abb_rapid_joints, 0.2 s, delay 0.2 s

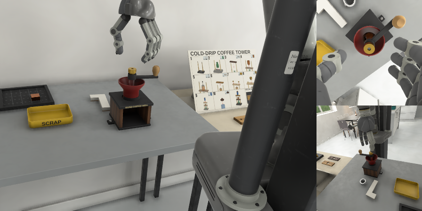R joints -41 15 -8 94 -22 85 130, 489 295 258, 0 1 -100, -54 -84 0, 83, tips 0 -55 176, 30 52 178, 0 52 178, -30 52 178. Torso joints 668. Camera -400 409 491, 88 -21 -43, -19 -98 9
MoveAbsJ [-41.0,14.5,-8.0,93.7,-22.3,85.3,130.5], vmax, fine, tool0;
g_MoveTo 83.1;
Set_thumb [0.0,-54.8,176.2];
Set_index [30.3,51.7,178.0];
Set_middle [0.0,51.7,178.0];
Set_ring [-30.3,51.7,178.0];
Set_torso [668.0];

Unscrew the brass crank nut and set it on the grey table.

MoveAbsJ [-43.6,14.2,-10.3,94.2,-21.9,85.4,151.3], vmax, fine, tool0;
g_MoveTo 83.3;
Set_thumb [0.0,-54.5,176.2];
